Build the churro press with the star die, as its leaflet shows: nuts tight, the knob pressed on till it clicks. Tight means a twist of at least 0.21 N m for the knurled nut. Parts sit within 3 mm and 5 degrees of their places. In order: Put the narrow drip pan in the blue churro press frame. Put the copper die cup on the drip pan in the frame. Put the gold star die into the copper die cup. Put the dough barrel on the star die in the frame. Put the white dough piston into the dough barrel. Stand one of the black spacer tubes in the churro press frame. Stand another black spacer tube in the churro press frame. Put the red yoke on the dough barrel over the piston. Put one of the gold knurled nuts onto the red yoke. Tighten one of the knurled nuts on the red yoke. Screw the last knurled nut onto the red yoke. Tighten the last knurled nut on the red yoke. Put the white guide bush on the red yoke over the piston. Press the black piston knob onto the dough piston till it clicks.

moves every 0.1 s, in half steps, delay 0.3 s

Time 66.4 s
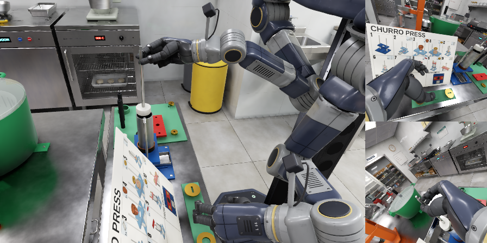C536 R477560402416529454452498588004t515536625i523555626m506555625r490543556l478541551e601584408 L524613329479567572596500528059t515491624i523416625m506416625r490459566l479461560e578615363

hold
R503502503
R502506506
R504506507
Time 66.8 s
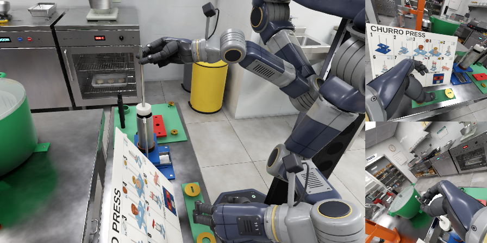C536 R477560402416529454452498588004t515536625i523555626m506555625r490543556l478541551e601584408 L524613329479567572596500528059t515491624i523416625m506416625r490459566l479461560e578615363

R505506509
hold
hold
hold
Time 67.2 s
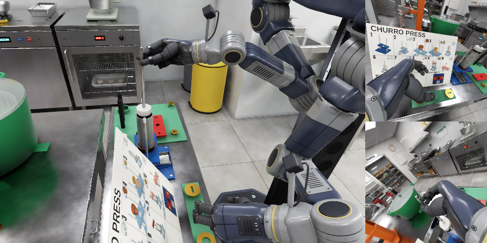C536 R477561403416529454452498588004t515536625i523555626m506555625r490543556l478541551e602585409 L524613329479567572596500528059t515491624i523416625m506416625r490459566l479461560e578615363

R501500502
R501502504
R501506504e502498499
R503508503
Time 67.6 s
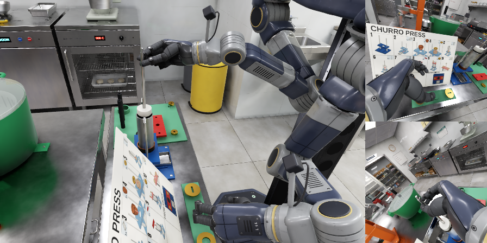C536 R477561403416529454452498588004t515536625i523555626m506555625r490543556l478541551e602586409 L524613329479567572596500528059t515491624i523416625m506416625r490459566l479461560e578615363

R501510502
R503510503
R503510503
R503508503
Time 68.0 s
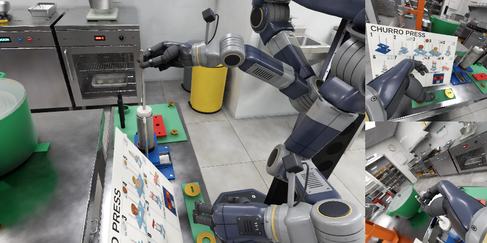C536 R477563403416529454452498588004t515536625i523555626m506555625r490543556l478541551e602586410 L524613329479567572596500528059t515491624i523416625m506416625r490459566l479461560e577615363

R501504502
hold
Rt502520492i498488495m500492496
R503498503
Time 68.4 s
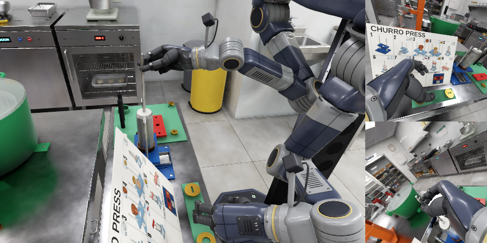C536 R477565404416529454452498588004t515536625i523555626m506555625r490543556l478541551e602588411 L524613329479567572596500528059t515491624i523416625m506416625r490459566l479461560e577615363

R503500503
R500508503
R498514501
R498518501
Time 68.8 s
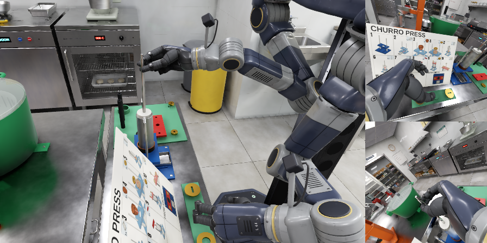C536 R477566403416529454452498588004t515536625i524555626m507555625r490543556l478541551e602588411 L524613329479567572596500528059t515491624i523416625m506416625r490459566l479461560e577615363

R498522501
R501532502
R501544502e505520525
R503552503e506522529
